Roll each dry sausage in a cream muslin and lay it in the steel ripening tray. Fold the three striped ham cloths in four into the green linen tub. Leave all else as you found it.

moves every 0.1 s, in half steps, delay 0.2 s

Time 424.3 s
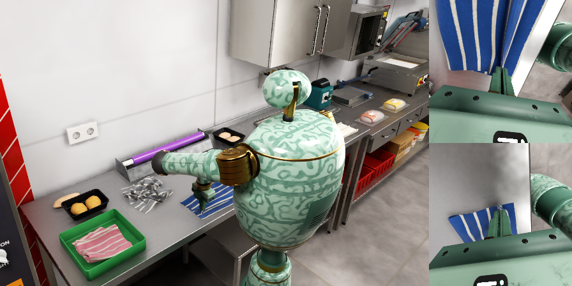C529 R557772634497600504566505425002e623687637 L498772581496600504567506426002e463678530

R502504498
hold
hold
hold
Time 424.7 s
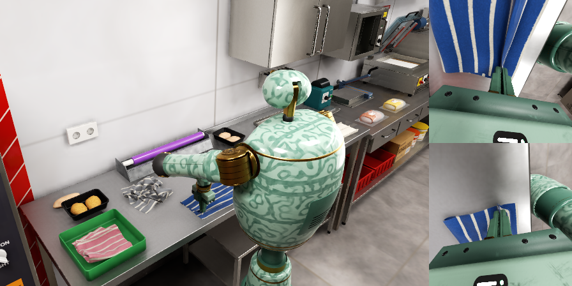C529 R557775633498600503566504425002e623688637 L499774580497600503567504426002e464679530

hold
R500500502 L498502500
R498500502 L498502502
R497500504 L497500504
R497502504 L497500504
hold
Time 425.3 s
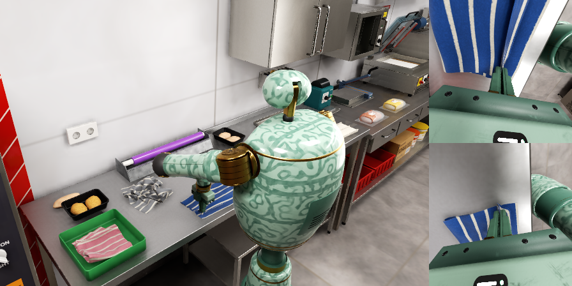C529 R557775633498600503566504425002e623688637 L498775581497600503567504426002e464679530

R500500500
hold
R500500500500500500510 L500502498500500500510
R503500496500500500507 L503502496500500500507
R506500493500500500512 L505500495
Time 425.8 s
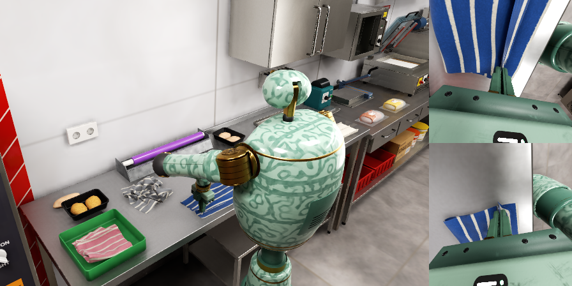C529 R557775634498600503566504425002e622688637 L498775581497600503567504426002e464679530

R506500493 L506498493500500500505
R506500493500500500506 L506500493500500500511
R506498493 L506502493
R505498495500500500506 L506502493500500500506
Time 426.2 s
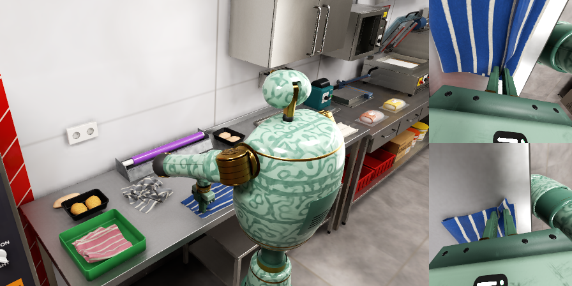C529 R557775633498600503566504425014e623688637 L499775580497600503567504426014e464679530

R505500495 L506502493
R505500495500500500506 L506502493500500500506
R506500493 L505502495
R505502495 L505502495
